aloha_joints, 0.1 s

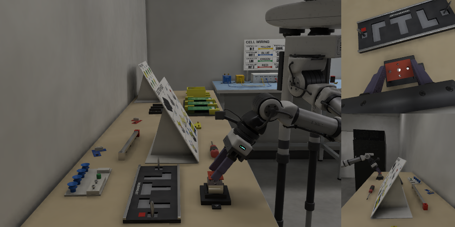R joints -70 70 76 108 101 72 9, 797 58 76, 45 -40 -80, -67 -74 -1, 59. Torso joints 631. Base. Camera 1457 671 436, -62 -75 -21, -77 64 -2
[-1.214, 1.225, 1.326, 1.889, 1.756, 1.261, 0.150, 0.53, 0.631, 0.000, 0.000, 0.000]

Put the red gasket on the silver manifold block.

[-1.212, 1.223, 1.330, 1.886, 1.759, 1.258, 0.152, 0.44, 0.631, 0.000, 0.000, 0.000]
